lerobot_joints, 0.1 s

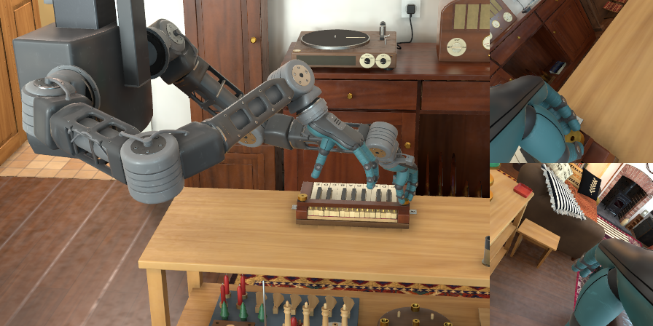R joints 82 31 -75 101 -129 87 -113, 587 -60 345, 0 0 -100, 100 0 0, 96, tips 15 -12 123, 21 106 124, 4 106 125, -13 107 122. L joints 33 24 -20 67 -6 -86 79, 631 435 75, 1 0 -100, -32 -95 0, 15, tips 15 -33 123, 22 -62 125, 8 -65 125, -10 -40 62. Torso joints 394. Base. Camera 948 -1531 1019, -33 86 -39, 94 35 -4
{"right_j1.pos": 81.8, "right_j2.pos": 30.6, "right_j3.pos": -75.4, "right_j4.pos": 101.4, "right_j5.pos": -129.4, "right_j6.pos": 87.2, "right_j7.pos": -113.3, "right_grip.pos": 100, "right_thumb_x.pos": 15.0, "right_thumb_y.pos": -12.0, "right_thumb_z.pos": 123.1, "right_index_x.pos": 21.1, "right_index_y.pos": 105.7, "right_index_z.pos": 124.2, "right_middle_x.pos": 4.0, "right_middle_y.pos": 106.3, "right_middle_z.pos": 125.3, "right_ring_x.pos": -12.5, "right_ring_y.pos": 106.7, "right_ring_z.pos": 121.6, "left_j1.pos": 33.4, "left_j2.pos": 23.8, "left_j3.pos": -19.9, "left_j4.pos": 66.7, "left_j5.pos": -6.0, "left_j6.pos": -86.0, "left_j7.pos": 78.9, "left_grip.pos": 16, "left_thumb_x.pos": 15.1, "left_thumb_y.pos": -33.2, "left_thumb_z.pos": 123.1, "left_index_x.pos": 21.9, "left_index_y.pos": -62.0, "left_index_z.pos": 125.0, "left_middle_x.pos": 7.7, "left_middle_y.pos": -65.1, "left_middle_z.pos": 125.0, "left_ring_x.pos": -9.8, "left_ring_y.pos": -40.0, "left_ring_z.pos": 62.3, "t1.pos": 394.1, "forward.pos": 0.0, "left.pos": 0.0, "turn_left.pos": 0.0}

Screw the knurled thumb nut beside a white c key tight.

{"right_j1.pos": 81.7, "right_j2.pos": 30.7, "right_j3.pos": -75.4, "right_j4.pos": 101.6, "right_j5.pos": -129.3, "right_j6.pos": 87.3, "right_j7.pos": -113.2, "right_grip.pos": 100, "right_thumb_x.pos": 14.9, "right_thumb_y.pos": -12.0, "right_thumb_z.pos": 123.1, "right_index_x.pos": 21.1, "right_index_y.pos": 105.6, "right_index_z.pos": 124.3, "right_middle_x.pos": 3.9, "right_middle_y.pos": 106.3, "right_middle_z.pos": 125.3, "right_ring_x.pos": -12.6, "right_ring_y.pos": 106.7, "right_ring_z.pos": 121.6, "left_j1.pos": 32.6, "left_j2.pos": 24.4, "left_j3.pos": -20.0, "left_j4.pos": 67.8, "left_j5.pos": -5.3, "left_j6.pos": -85.0, "left_j7.pos": 77.5, "left_grip.pos": 0, "left_thumb_x.pos": 20.3, "left_thumb_y.pos": -71.3, "left_thumb_z.pos": 102.8, "left_index_x.pos": 20.3, "left_index_y.pos": -40.0, "left_index_z.pos": 115.0, "left_middle_x.pos": 5.2, "left_middle_y.pos": -43.0, "left_middle_z.pos": 113.8, "left_ring_x.pos": -9.8, "left_ring_y.pos": -40.0, "left_ring_z.pos": 59.6, "t1.pos": 394.0, "forward.pos": -0.1, "left.pos": 0.0, "turn_left.pos": 0.0}
